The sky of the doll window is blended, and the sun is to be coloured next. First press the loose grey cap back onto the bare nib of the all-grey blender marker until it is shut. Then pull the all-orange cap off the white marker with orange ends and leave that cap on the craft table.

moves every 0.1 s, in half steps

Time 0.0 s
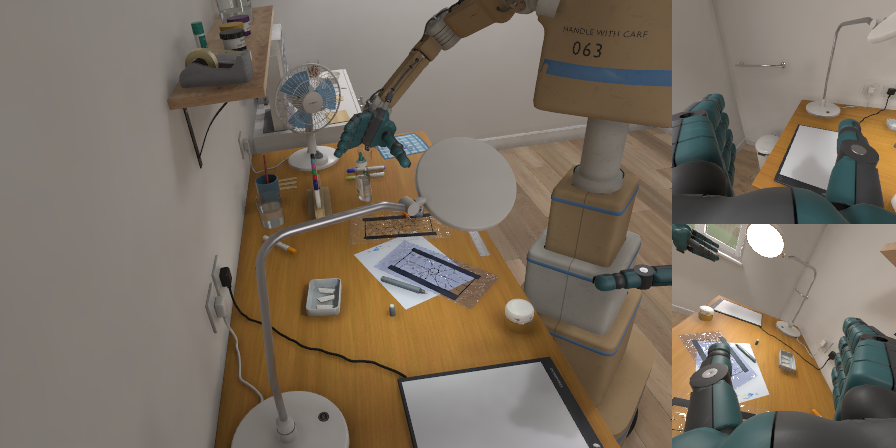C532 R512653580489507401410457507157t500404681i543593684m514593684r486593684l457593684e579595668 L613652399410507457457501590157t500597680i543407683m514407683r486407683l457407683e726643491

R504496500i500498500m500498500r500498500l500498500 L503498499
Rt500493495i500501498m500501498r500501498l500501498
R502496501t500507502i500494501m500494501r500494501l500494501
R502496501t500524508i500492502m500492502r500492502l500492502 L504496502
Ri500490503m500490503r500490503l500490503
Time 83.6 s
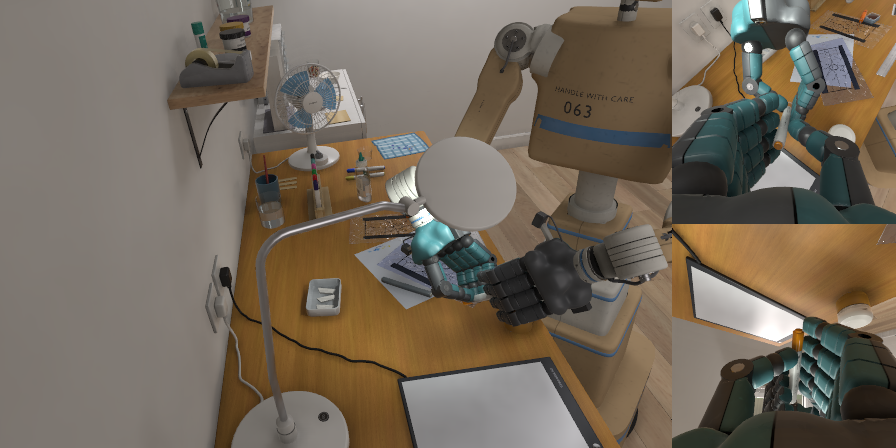C532 R550684451538574445578507562005t500506668i543537685m514537685r486537685l457537685e566661554 L565671442441565548573518566010t500520680i543484683m514484683r486484683l457484683e665655460

Lt500499500i500505500m500505500r500505500l500505500
Lt500501500i500505500m500505500r500499500l500505500
Li500505500m500505500l500505500
Li500505500m500505500l500505500
Lt500494498i500502499m500502499r500502499l500502499
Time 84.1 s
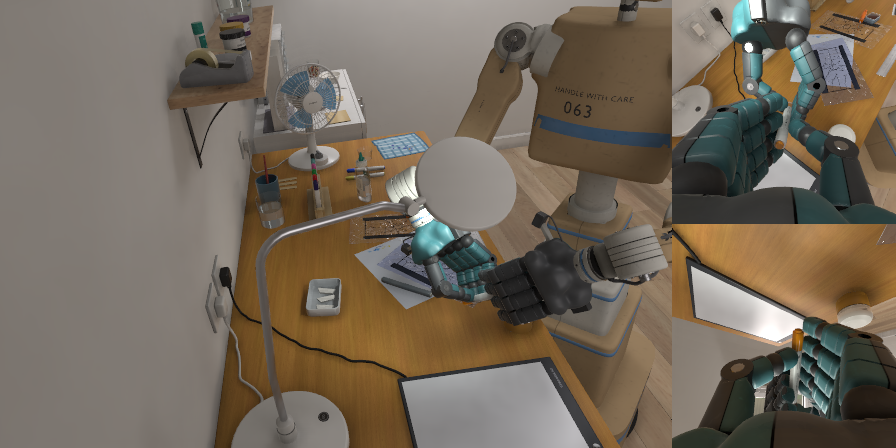C532 R550684451538574445578507562005t500506668i543537685m514537685r486537685l457537685e566661554 L565671441441565548573518566007t500520681i543488684m514488684r486488684l457488684e665655460

Lt500486495i500505498m500505498r500504498l500505498
Lt500478490i500508496m500508496r500507496l500508496
Lt500478489i500508496m500508496r500508496l500508496
Lt500479490i500509496m500509496r500509496l500509496
L502496501t500480491i500508497l500508497
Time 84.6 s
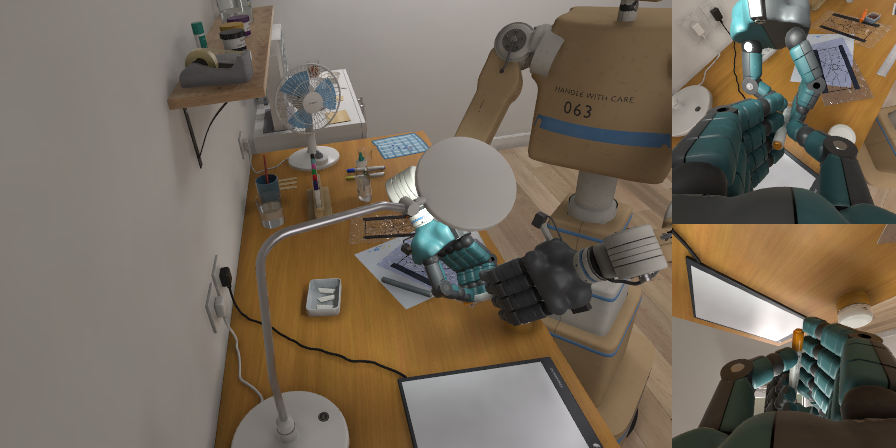C532 R550684451538574445578507562006t500505668i543537685m514537685r486537685l457537685e566661554 L564671441441565548573518566002t500516679i543489683m514489683r486489683l457489683e665655461

hold
hold
Rt500499500i500507501m500507501r500507501l500507501
Rt500499500i500508501m500508501r500508501l500508501
Rt500501500i500508501m500508501r500508501l500508501
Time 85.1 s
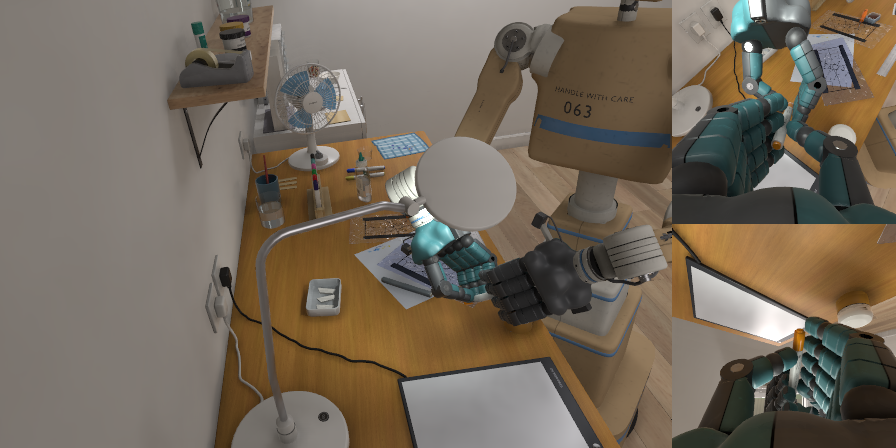C532 R550684451538574445578506562010t500505668i543541686m514541686r486541686l457541686e566661554 L564671441441565548573518566002t500516679i543489683m514489683r486489683l457489683e665655460

Rt500501500i500507500m500507500r500507500l500507500
Ri500506500m500506500r500506500l500506500
Ri500505499m500505499r500505499l500505499
Ri500505499m500505499r500505499l500505499
Ri500505499m500505499r500505499l500505499
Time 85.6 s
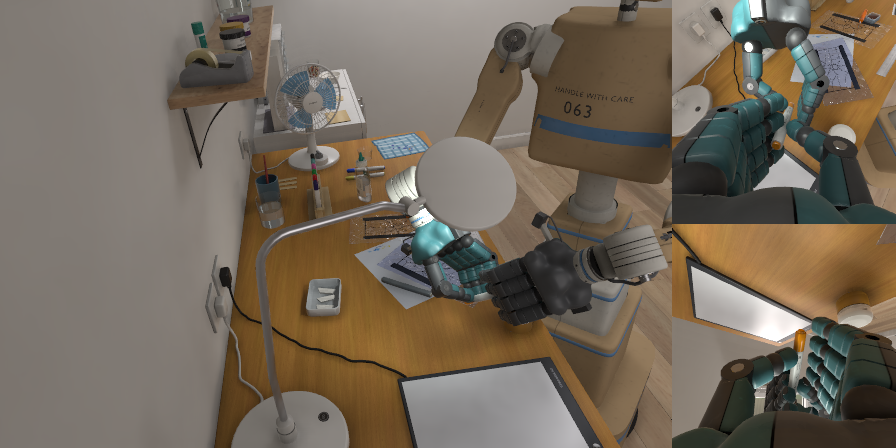C532 R550684451538574445578507562019t500506668i543550685m514550685r486550685l457550685e566661554 L564671441441565548573518566002t500516679i543489683m514489683r486489683l457489683e665654460

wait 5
R504496502
hold
hold
hold
R496472524 L503498503504500502500
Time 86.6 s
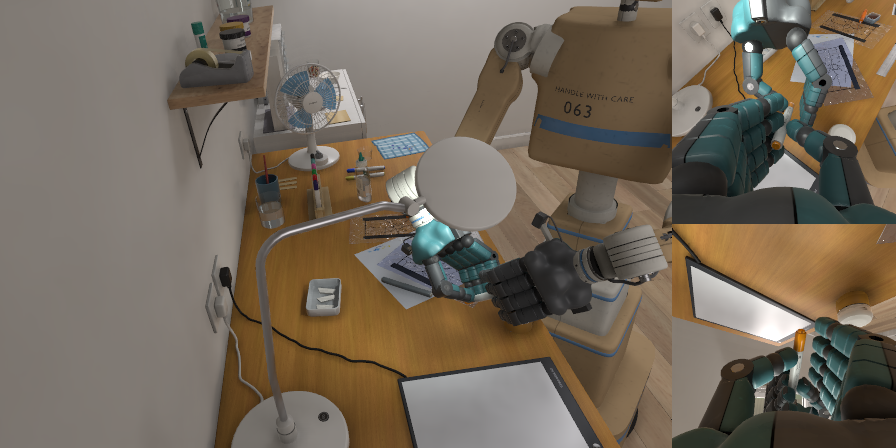C532 R550683451538574445578506562022t500506668i543553685m514553685r486553685l457553685e566661554 L564671441441564548573517566002t500516679i543489683m514489683r486489683l457489683e665654460

R492450544502504496500 L505498504507498503500
R490456544510524480500 L506500507514496504500
R492474529518546462500i500500499m500500499r500500499l500500499 L508502508519496506500
R491484520523558451500 L507504505519496506500
R490486520524560449500i500501499m500501499r500501499l500501499 L507502505519496506500
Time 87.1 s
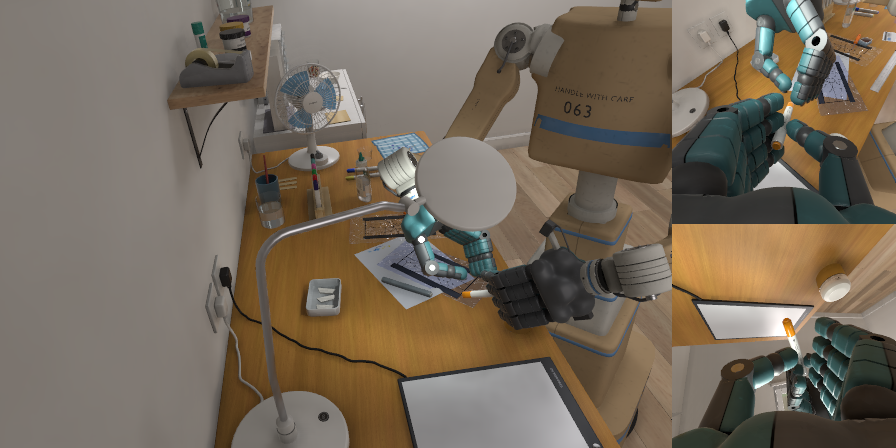C532 R547675460539571441592475531022t500506668i543553684m514553684r486553684l457553684e561661562 L565672443437555555570511570001t500516679i543489683m514489683r486489683l457489683e668656460

R489486521524558449500 L508500506520496504500
R487488525524558447500 L508502506520496504500
R487486525523558445500 L508500506517496505500
R487486525523556445500 L508500506517494505500t500481492m500509496
R491488522525554445500 L507500503520494504500
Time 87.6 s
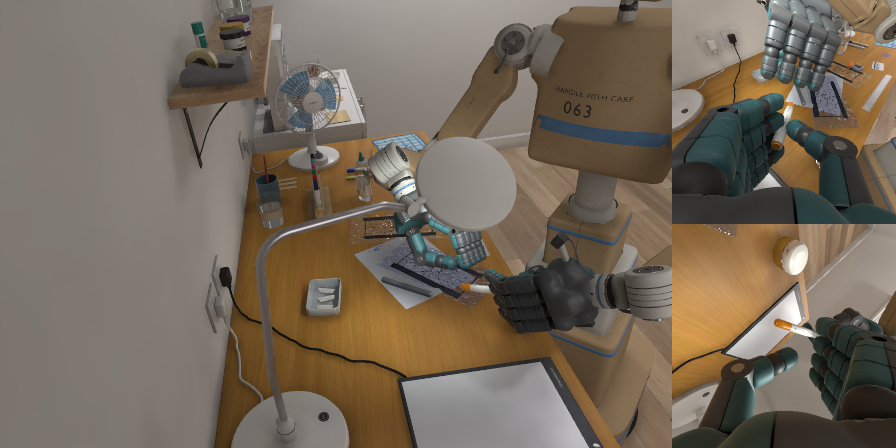C532 R543672466540565435569432474023t500506668i543554684m514554684r486554684l457554684e557662572 L567673444432542561567500574001t500516679i543489683m514489683r486489683l457489683e672658460

R492486518526554444500 L507500503520494504500
R496488514526552444500 L508500501519494506500
R499490513526552444500 L510500502519494506500
R502488510525552441500 L510500502518494503500
R502490510526550439500 L510498502518492503500
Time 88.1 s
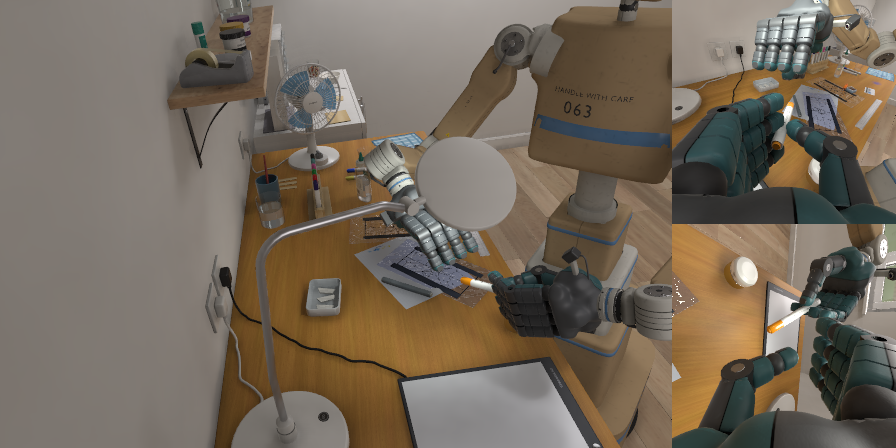C532 R542670469541559431504423436023t500506668i543554684m514554684r486554684l457554684e556662579 L568673444428528563563489577001t500516679i543489683m514489683r486489683l457489683e675660461

R501490507527548440500 L508498501520492504500
R504490506527548440500 L508500501520492504500
R507490503528548438500 L509500499520494504500
R511492500526546437500 L511500500520492504500
R515492495526544437500 L511500500518492503500
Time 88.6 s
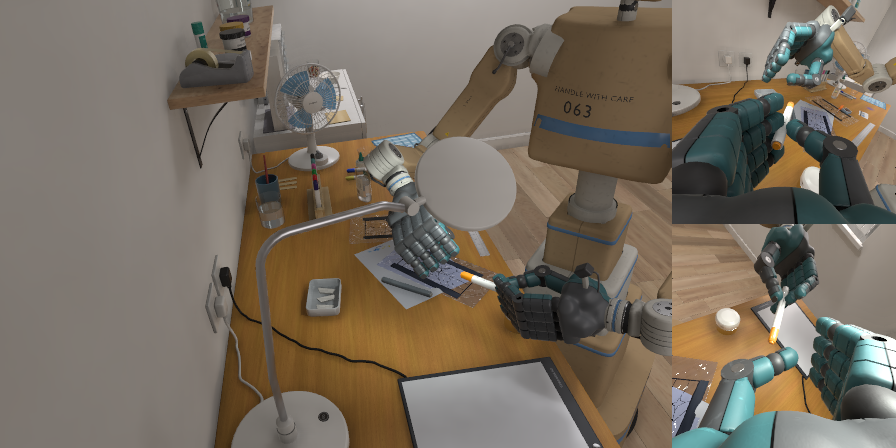C532 R543668470542554427437459434023t500506668i543554684m514554684r486554684l457554684e556663583 L570674444422514562558477578001t500516679i543489683m514489683r486489683l457489683e679663463

R516494494527544435500 L511500500518492503500
R515492495529542436500 L510500498520492504500
R514492497529542436500 L510500498520492504500
R512492498529542436500 L510498498520492504500
R509492504529540436500 L510500498521492502500
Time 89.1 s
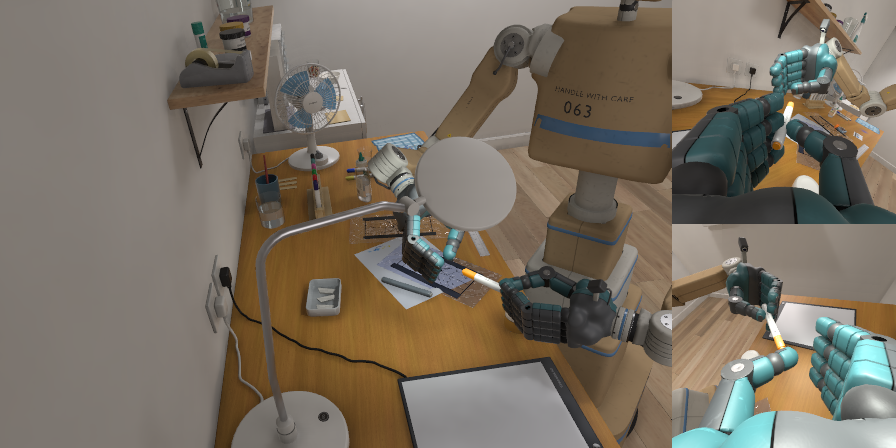C532 R545667468543548424410522463023t500506668i543554684m514554684r486554684l457554684e558664584 L572675443418501557553464577001t500516679i543489683m514489683r486489683l457489683e682666466

R506490507525534441500 L510500498518492503500
R505490504520528452500 L509498499514492502500
R512494497514518467500 L507500499510494502500
R523496488508510482500 L507498499508496501500
R520498489503504493500 L504498500506498500500
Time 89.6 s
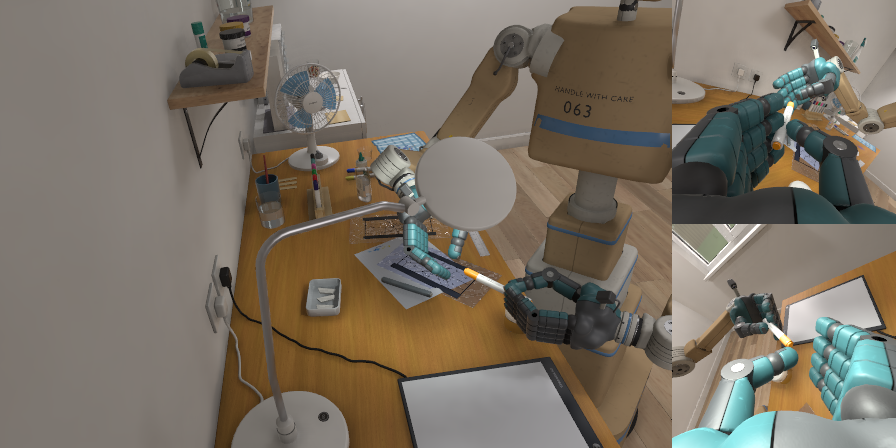C532 R548666467544545422418556485023t500506668i543554684m514554684r486554684l457554684e560666585 L573675442415494552549456575001t500516679i543489683m514489683r486489683l457489683e685669469

hold
hold
R501498503
hold
Lt500482493m500510496r500510496
R510496498500502500500
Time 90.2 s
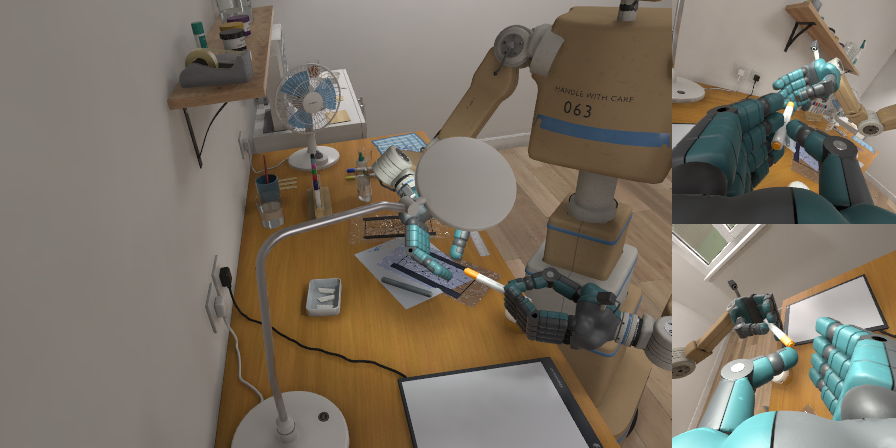C532 R549666467544545422418556485023t500506668i543554684m514554684r486554684l457554684e560666584 L573675442415493552549456575001t500516679i543489683m514489683r486489683l457489683e685669469

R520498493499506502500
R529500488499508502500
R531500483
R530500480
R523502481
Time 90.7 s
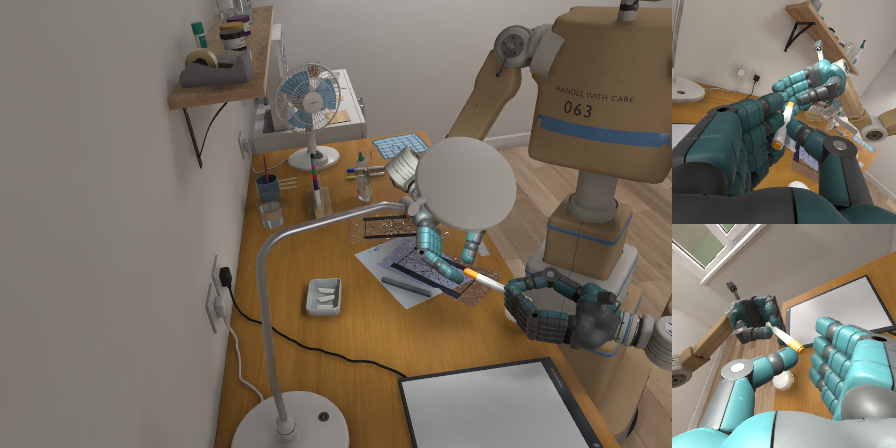C532 R555667464541545420417555489023t500506668i543554684m514554684r486554684l457554684e567670581 L573675442415493552550456575001t500516680i543489683m514490683r486489683l457490683e685669469

R516502487
R511502489
R507500494
R503498497
hold
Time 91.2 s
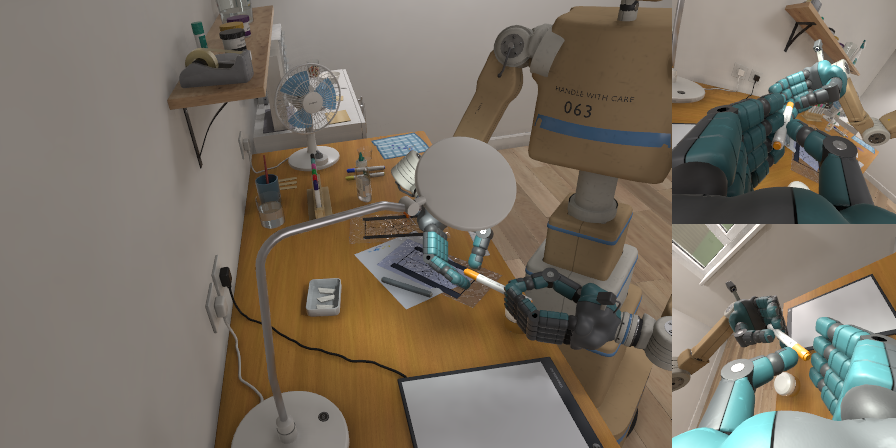C532 R557668461541545421417555488023t500506668i543554684m514554684r486554684l457554684e570671578 L573675442415493552550456575001t500516680i543489683m514490683r486489683l457490683e685669469

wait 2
Rt500506497i500489500m500489500r500489500l500489500
Rt500506496i500492500m500492500r500492500l500492500
Ri500492501m500492501r500492501l500492501
Ri500493501m500493501r500493501l500493501
Rt500502499i500493501m500493501r500493501l500493501
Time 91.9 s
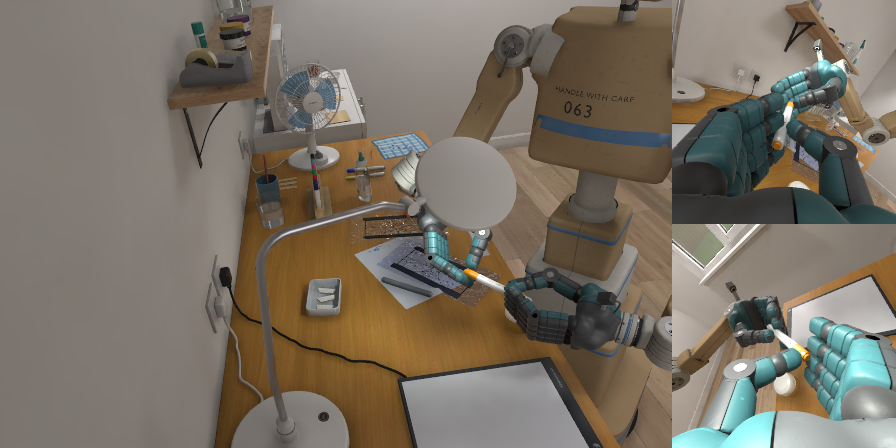C532 R557668461541545421417555488008t500511665i543545685m514545685r486545685l457545685e570671578 L573675442415493552549456575001t500516680i543489683m514490683r486489683l457490683e685669469

Ri500492500m500492500r500492500l500492500
Ri500492500m500492500r500492500l500492500
Ri500492500m500492500r500492500l500492500
Rt500502499i500491499m500491499r500491499l500491499
Ri500491499m500491499r500491499l500491499
